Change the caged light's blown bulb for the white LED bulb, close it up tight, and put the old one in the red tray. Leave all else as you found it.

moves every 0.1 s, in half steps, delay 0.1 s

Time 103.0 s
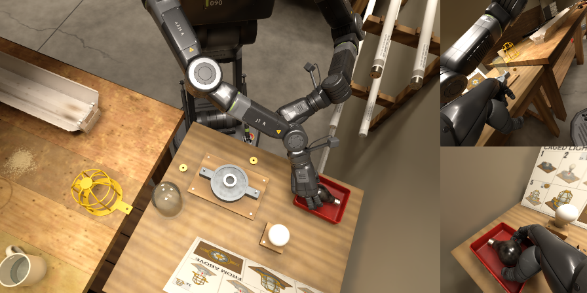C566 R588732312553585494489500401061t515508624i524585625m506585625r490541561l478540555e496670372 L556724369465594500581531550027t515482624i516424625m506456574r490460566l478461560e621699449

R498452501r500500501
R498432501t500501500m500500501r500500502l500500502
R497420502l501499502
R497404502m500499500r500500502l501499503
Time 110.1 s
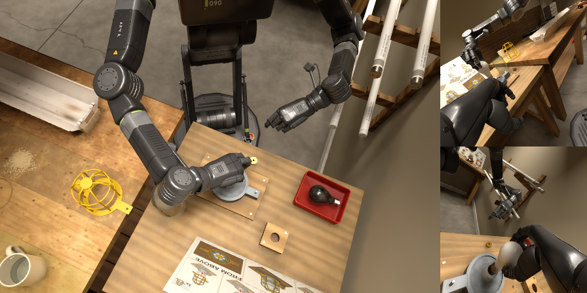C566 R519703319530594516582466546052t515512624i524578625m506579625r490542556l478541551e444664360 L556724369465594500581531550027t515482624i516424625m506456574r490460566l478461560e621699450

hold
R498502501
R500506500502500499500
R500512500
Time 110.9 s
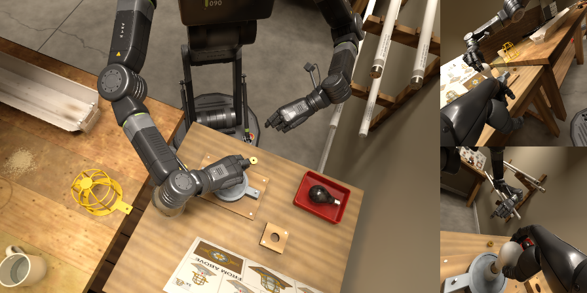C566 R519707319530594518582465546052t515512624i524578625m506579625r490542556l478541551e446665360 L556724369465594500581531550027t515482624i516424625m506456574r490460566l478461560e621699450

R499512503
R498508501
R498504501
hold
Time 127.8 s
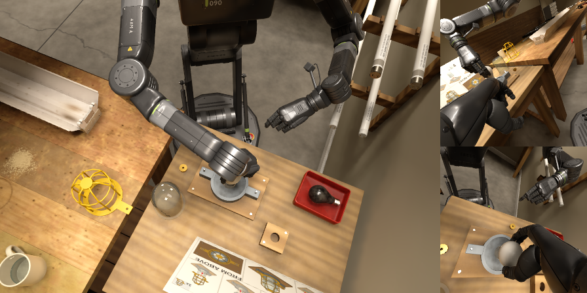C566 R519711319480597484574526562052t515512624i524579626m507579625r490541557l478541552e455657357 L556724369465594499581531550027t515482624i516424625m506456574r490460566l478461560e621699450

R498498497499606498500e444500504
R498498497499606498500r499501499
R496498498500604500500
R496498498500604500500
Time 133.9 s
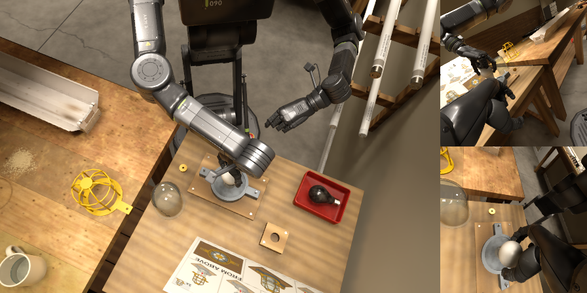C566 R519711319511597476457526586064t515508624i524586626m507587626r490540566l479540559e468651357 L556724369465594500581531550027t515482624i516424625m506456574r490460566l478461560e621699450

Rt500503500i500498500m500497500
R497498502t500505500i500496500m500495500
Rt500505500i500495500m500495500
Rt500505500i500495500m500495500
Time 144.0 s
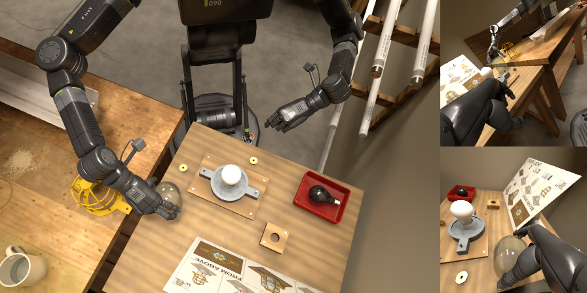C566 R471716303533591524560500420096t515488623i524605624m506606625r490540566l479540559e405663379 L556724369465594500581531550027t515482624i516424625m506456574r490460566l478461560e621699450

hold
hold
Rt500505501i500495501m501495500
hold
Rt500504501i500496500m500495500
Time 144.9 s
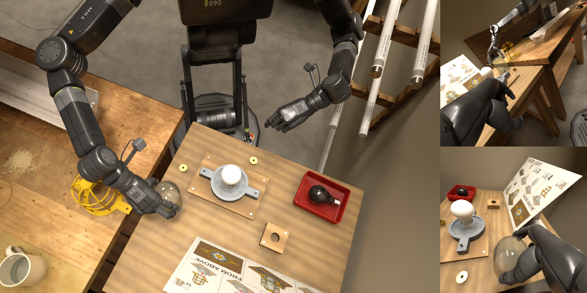C566 R471716303532591524560500420088t516497624i524603625m506597625r490540566l479540559e405663379 L556724369465594500581531550027t515482624i516424625m506456574r490460566l478461560e621699450

Rt499500500m500495500
Rt500506501i500498501m500499500
Rt500515501i499494502m500495500r500500498l500500498
Rt501524501i499490503m500490500r500500497
Rt501525499i499490502m500488499l500500497
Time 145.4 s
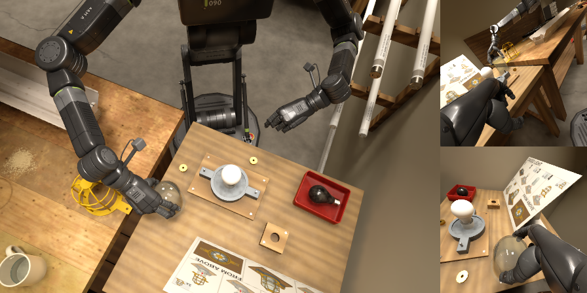C566 R471716303532591524560500420083t516500625i524600626m506595625r490540565l479540558e405663379 L556724369465594500581531550027t515482624i516424625m506456574r490460566l478461560e621699450

R501488502t501525499m500487499r500500497
R501470502m500486499r500500497l501501498e493480497
R502438499r500500497l501501498
R500406500t500523499r500500497l500501498
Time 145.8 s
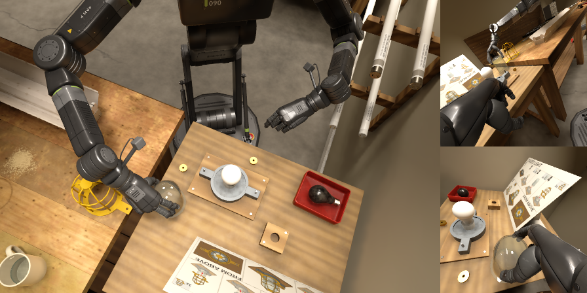C566 R471713303532591525560500420080t516502625i523598627m506595625r490540561l479540555e404662379 L556724369465594500581531550027t515482624i516424625m506456574r490460566l478461560e621699450

R501384502
R499374503r500501497l500500498
R508376505500498500500
R521378508500492500500l500501498
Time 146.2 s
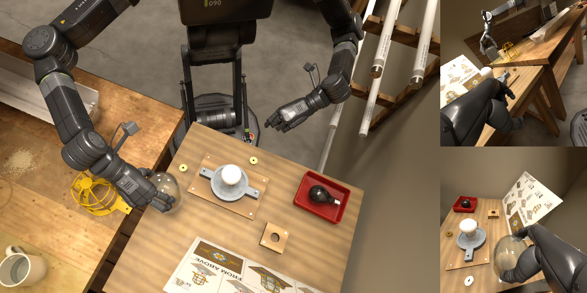C566 R471692303532591524560500420080t515502625i523598627m506595625r490541558l478541553e402655378 L556724369465594500581531550027t515482624i516424625m506456574r490460566l478461560e621699450

R550402516500484500500e522464475
R584434525502474499500r500501499l500501499e541476463
R608468534502466499500e554488457
R618488538500462500500
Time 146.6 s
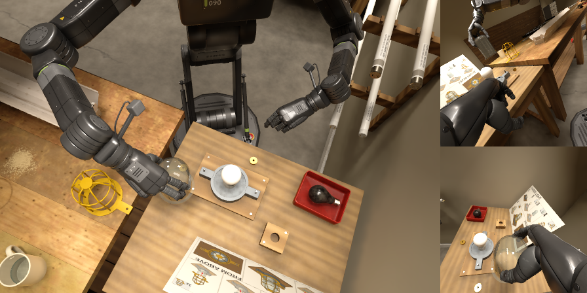C566 R482676307529591529569500428080t515502625i523598627m506595625r490542556l478542551e406648373 L555724369465594500581531550027t515482624i516424625m506456574r490460566l478461560e621699450

R619494539500462500500r499501499
R619496539500462500500
R616500539499462498500
R611508535499464498500
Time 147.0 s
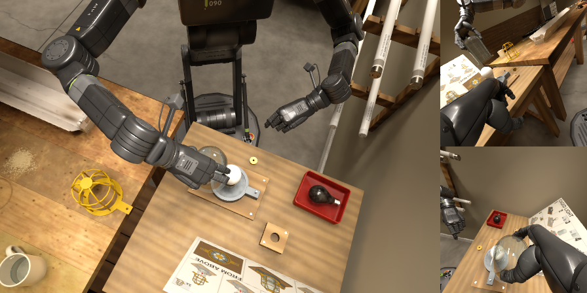C566 R505675314521591535586501448080t515502625i523598627m506595625r490543556l478542551e420648365 L556724369465594500581531550027t515482624i516424625m506456574r490460566l478461560e621699450

R583528528499474498500e565510476
R546554516500486500500
R510576505
R497586502
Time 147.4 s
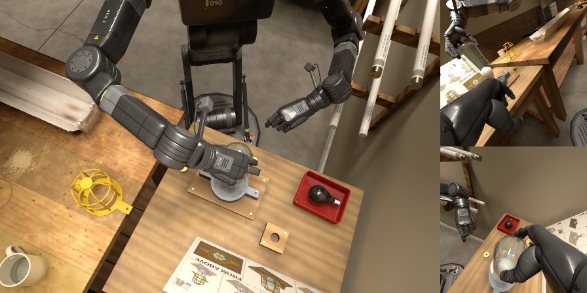C566 R519683318515591538593500462080t515502625i523598627m506595625r490543556l478542551e432651360 L556724369465594499581531550027t515482624i516424625m506456574r490460566l478461560e621699450

R494578501
R497564502
R498544501
hold
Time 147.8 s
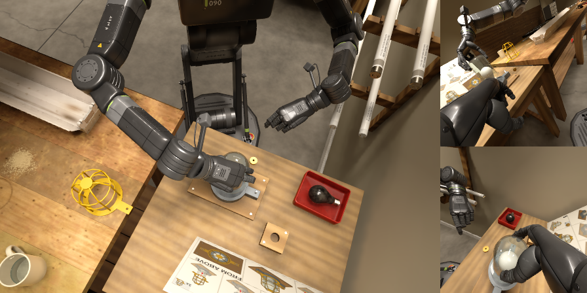C566 R518698318515591538593500462080t515502625i523598627m506595625r490543556l478542551e433659361 L556724369465594500581531550027t515482624i516424625m506456574r490460566l478461560e621699450

R499502503
hold
hold
hold
R498496501
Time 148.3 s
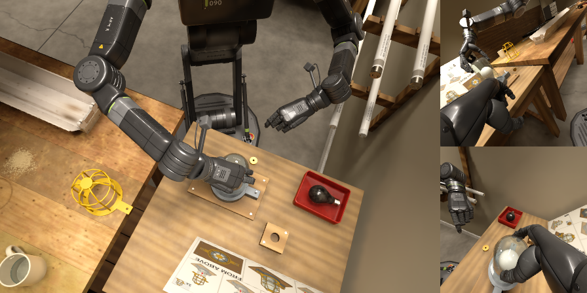C566 R519700319515591538593500462080t515502625i523598627m506595625r490543556l478542551e433660362 L556724369465594500581531550027t515482624i516424625m506456574r490460566l478461560e621699450

R497496499
R496494500
hold
hold
hold
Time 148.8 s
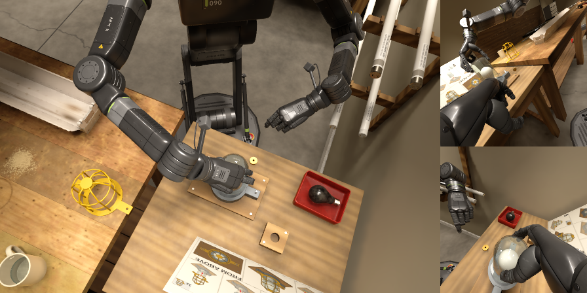C566 R518699318515591538593500462080t515502625i523598627m506595625r490543556l478542551e433660362 L556724369465594500581531550027t515482624i516424625m506456574r490460566l478461560e621699450

R500508500500500504500
R502518499501500509500
R503522501
R501516502
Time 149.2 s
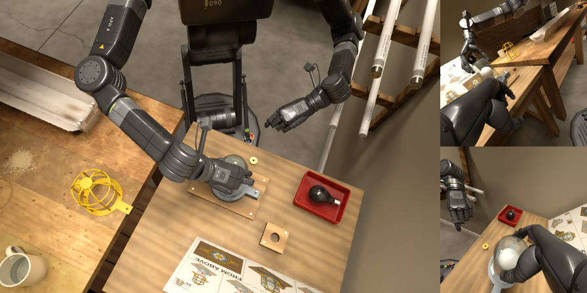C566 R518701318513592538592503462080t515502625i523598627m506595625r490543556l478542551e434660362 L556724369465594500581531550027t515482624i516424625m506456574r490460566l478461560e621699450

R499512503
R498508501i500495501e502500499
R500504500e503498498
R502500499e505496497
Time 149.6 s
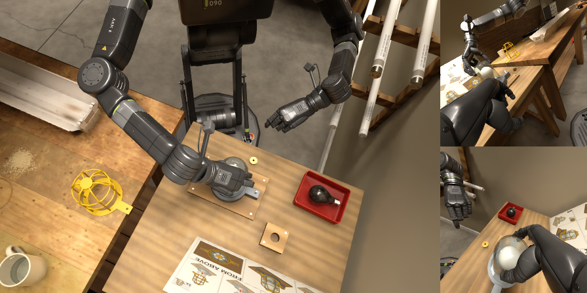C566 R519705318512592538592504462080t515502625i523598627m506595625r490543556l478542551e435661362 L556724369465594500581531550027t515482624i516424625m506456574r490460566l478461560e621699450

R504496500
R503498501
R499498503499500498500
R496500505498500497500
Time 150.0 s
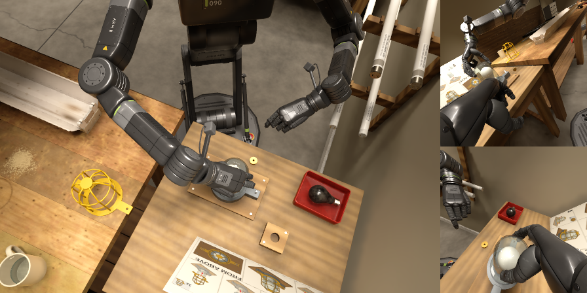C566 R519705318512592538592504462080t515502625i523598626m506595625r490543556l478542551e436661361 L556724369465594500581531550027t515482624i516424625m506456574r490460566l478461560e621699450

R492500505497500495500
R490502504497500495500
R493502504499500494500
R496500505
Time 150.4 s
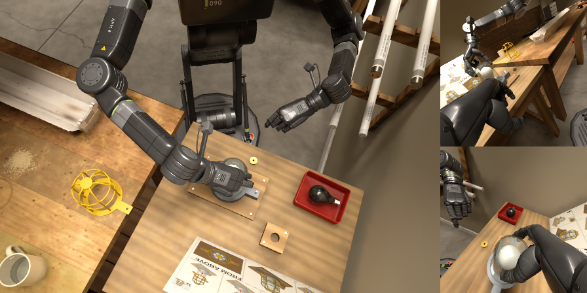C566 R518706318514592537593501462080t515502625i524598626m506595625r490543556l478542551e433662362 L556724369465594500581531550027t515482624i516424625m506456574r490460566l478461560e621699450

hold
hold
R498498501
hold
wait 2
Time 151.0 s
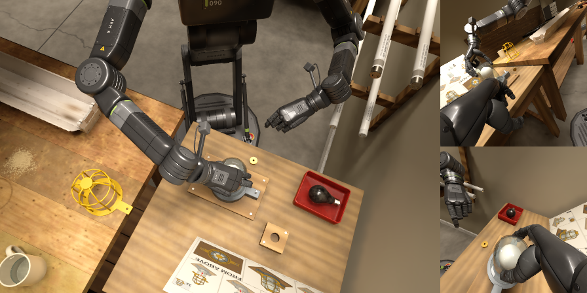C566 R518707318515592537593500462080t515502625i524598626m506595625r490543556l478542551e433663363 L556724369465594500581531550027t515482624i516424625m506456574r490460566l478461560e621699450

Rt501517500i500496501m500489500
Rt500506500i500499500m500496500
Rt500499500i500501500m500501500
Rt500499500i500501500m500501500
Rt500499500i500501500m500502500
Rt500499500i500501500m500502500
Rt500494500i500502499m500505500r500499501l500499501
Rt500487498i500504499m500508500r501497503l500500503
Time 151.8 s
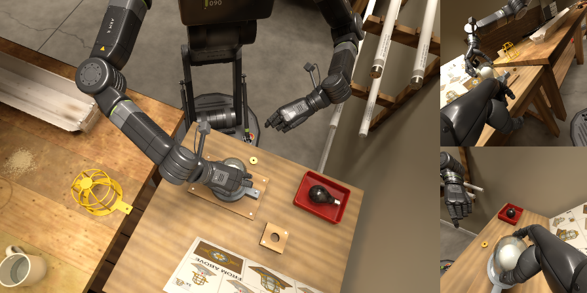C566 R518707318515592537593500462087t515498624i524601626m506599625r490542556l478542551e433663363 L556724369465594500581531550027t515482624i516424625m506456574r490460566l478461560e621699450

Rt500490498i500506498r500499506l500499504
Rt500495499i500505498r500499504l501498506
Rr500500503l501498504
Rr500501504l500500502
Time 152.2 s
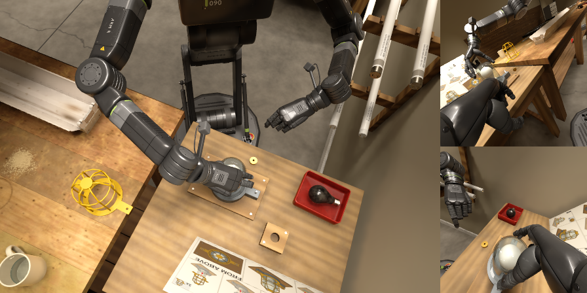C566 R518707318515592537593500462096t515487623i524604625m506606625r490540561l478540557e433663363 L556724369465594500581531550027t515482624i516424625m506456574r490460566l478461560e621699450

Rt500501500r500500504l500500502
Rr500500502
R499494503r500500502
R499476503r500500501l501499501
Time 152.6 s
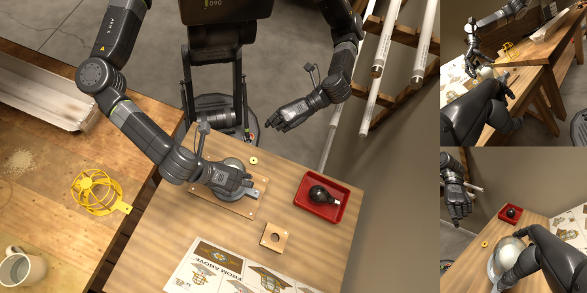C566 R518707318515592537593500462096t515487623i523601626m506606625r490540565l478540559e433663363 L556724369465594500581531550027t515482624i516424625m506456574r490460566l478461560e621699450

R498452501
R496430500
R489424502
R457436499
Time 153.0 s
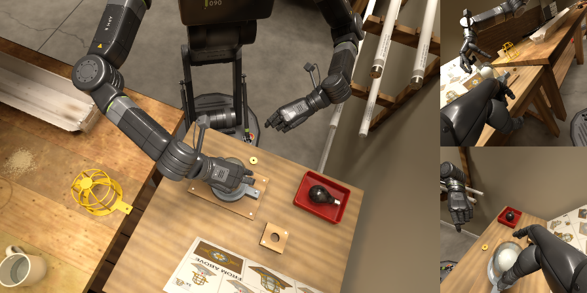C566 R518697318515592537593500462096t515488623i523601626m506606625r490540566l479539560e432660362 L556724369465594500581531550027t515482624i516424625m506456574r490460566l478461560e621699450

R420456493e451474512
R391474488
R384482487
R384486487
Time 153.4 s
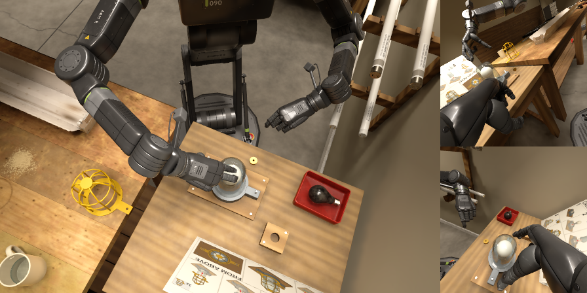C566 R502689316516592537592499462096t515488623i523601626m506606625r490540566l479539560e424655364 L556724369465594500581531550027t515482624i516424625m506456574r490460566l478461560e621699450

R387486488
R389488489501500502500
R395486490e462484522
R413488493
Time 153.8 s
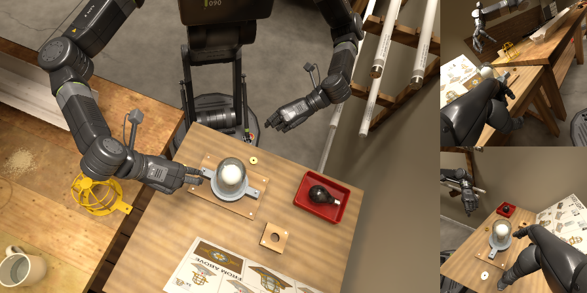C566 R480687314516592537592500462096t515488623i523601626m506606625r490540566l479539560e414654369 L556724369465594500581531550027t515482624i516424625m506456574r490460566l478461560e621699450

R436490495
R468494498
hold
R501496502
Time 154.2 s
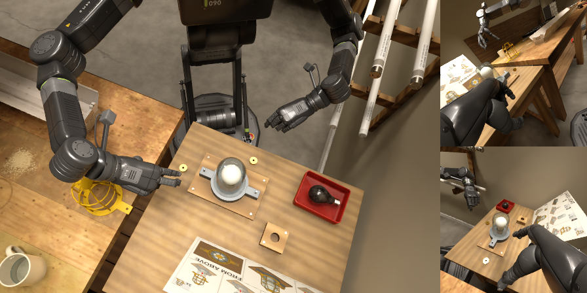C566 R469686312515592537592500462096t515488623i523601626m506606625r490540566l479539560e409652372 L555724369465594500581531550027t515482624i516424625m506456574r490460566l478461560e621699449

hold
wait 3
R502498503
hold
hold
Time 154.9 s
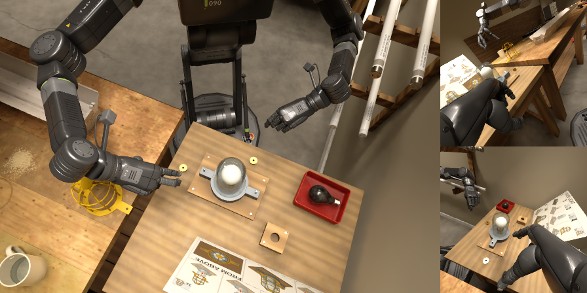C566 R469686312515592537592500462096t515488623i523601626m506606625r490540566l479539560e409652372 L556724369465594500581531550027t515482624i516424625m506456574r490460566l478461560e621699449

hold
Rm500499500
Ri498505498m499485500
Ri495504498m499459488
Ri493504498m500446465
Ri494504498m501458453
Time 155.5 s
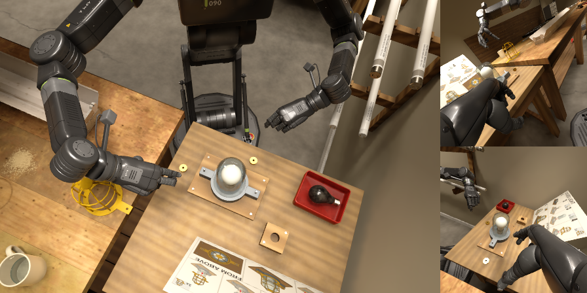C566 R469686312515592537592500462085t515488623i520602625m505574618r490540566l479539560e409652372 L556724369465594500581531550027t515482624i516424625m506456574r490460566l478461560e621699449

Rm502481465
hold
Ri500503499m500499495
hold
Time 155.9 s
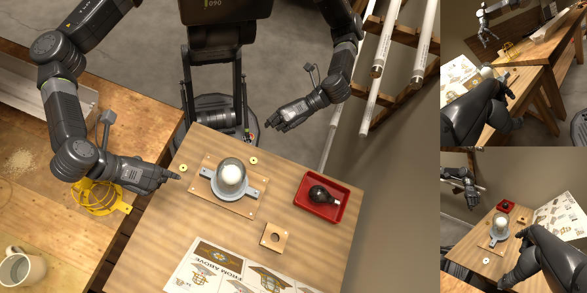C566 R469686312515592537592500462070t515488623i515603625m506543576r490540566l479539560e409652372 L556724369465594500581531550027t515482624i516424625m506456574r490460566l478461560e621699449

hold
R479498501498512501500t500508502i500497501
R458498498497526502500t500514501i500491501
R440498497498536504500t500516501i500488501
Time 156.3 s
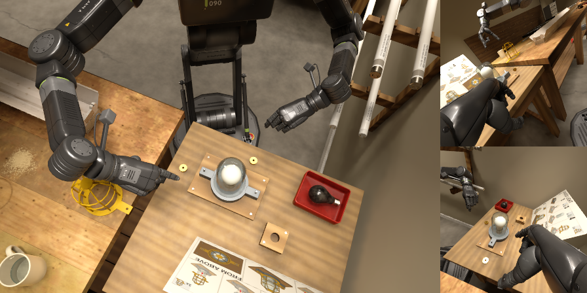C566 R467686312516592536591500458066t515492624i515602625m506543575r490540566l479539560e408652372 L556724369465594500581531550027t515482624i516424625m506456574r490460566l478461560e621699450

R438498499498540504500t500512500i500488500
R437498497498540504500t500512500i500489500
R439500496497540502500t500513500i500488500
R439500496497540502500t500505500i500489500
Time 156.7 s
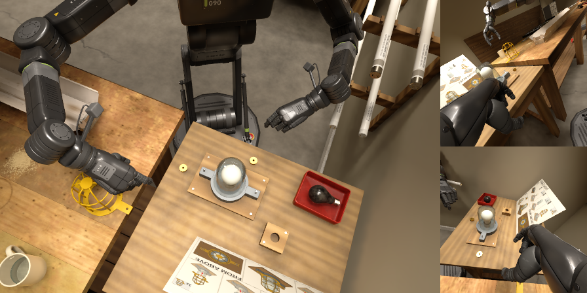C566 R455686311523593529576502435040t515510624i515586626m506543575r490540566l479539560e398651381 L555724369465594500581531550027t515482624i516424625m506456574r490460566l478461560e621699450

R440500497498540504500t500503500i500495500e458482550
R438498499498540504500t500502500i500496500
R437498497496540505500
R439498496496540505500i500496500
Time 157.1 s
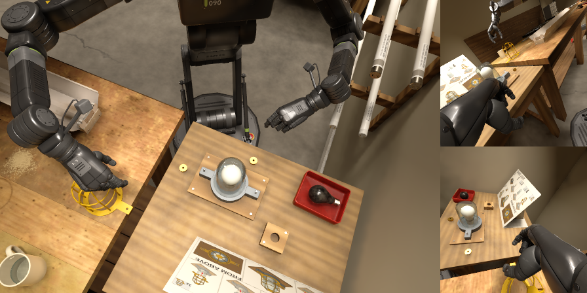C566 R443687309528594520556502417030t515516624i515577626m506543575r490540566l479539560e390648390 L556724369465594500581531550027t515482624i516424625m506456574r490460566l478461560e621699450

R439500496498540504500t501509499i501489498m500500497r500500498l500500498
R439500496498542504500t500501500i500501500m500500499r500500501l500500499
R439500496498542504500m500500501r500500501
R441504496498540504500i499506501r500500501l500500501
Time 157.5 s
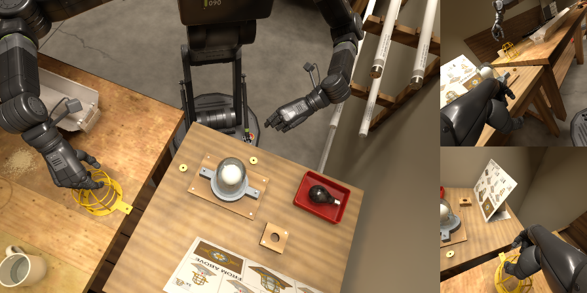C566 R431687308530595511531501405023t515520624i516573625m506543573r490540566l479539559e385646398 L555724369465594500581531550027t515482624i516424625m506456574r490460566l478461560e621699450

R444512497498536504500
R461528498498526504500
R481536500498514501500
R496528500498506501500
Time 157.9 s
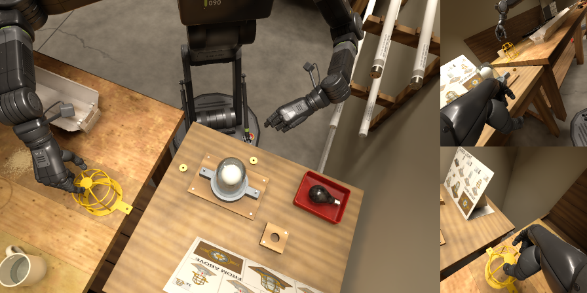C566 R421691307529596503510500400028t515517624i515577626m506543575r490540566l478539560e382645404 L555724369465594499581531550027t515482624i516424625m506456574r490460566l478461560e621699450

R500512500
hold
hold
hold
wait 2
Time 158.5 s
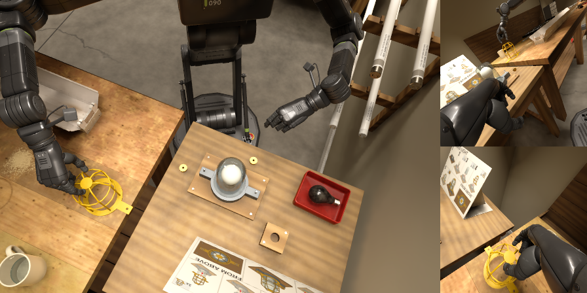C566 R420694307529596502508500400028t515517624i515577626m506543575r490540566l478539560e381645405 L555724369465594499581531550027t515482624i516424625m506456574r490460566l478461560e621699450

hold
R504498500
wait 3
R501508502
R498520501
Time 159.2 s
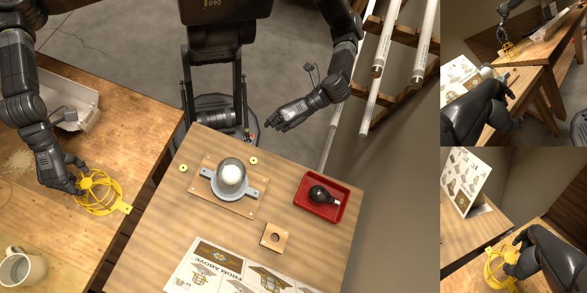C566 R421694307529596502508500400028t515517624i515577626m506543575r490540566l478539560e382645405 L555724369465594499581531550027t515482624i516424625m506456574r490460566l478461560e621699450

R498530501
R498528501
R500516500
R500504500500502500500
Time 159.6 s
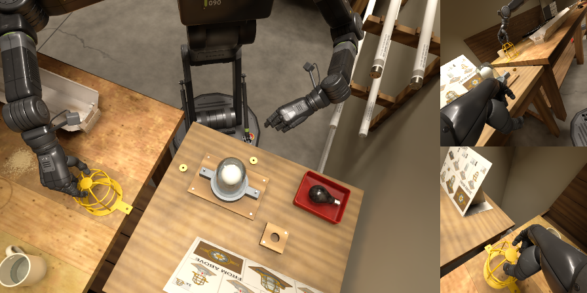C566 R420699307529596502508500400028t515517624i515577626m506543575r490540566l478539560e382646405 L555724369465594499581531550027t515482624i516424625m506456574r490460566l478461560e621699450

hold
hold
R501498502
hold
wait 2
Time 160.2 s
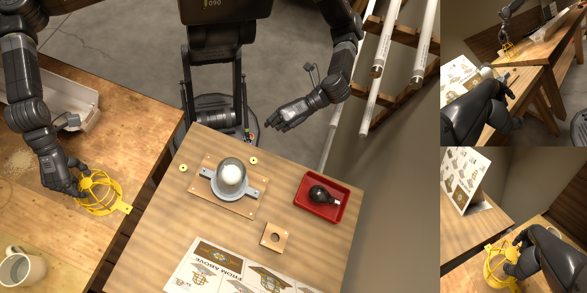C566 R420700307529596502507500400028t515517624i515577626m506543575r490540566l478539560e382647405 L555724369465594499581531550027t515482624i516424625m506456574r490460566l478461560e621699450

R501498502
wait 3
Rt500506500i500494500
hold
Rt500506500i500494500
Rt500504500i500494500
Rt500504500i500494500
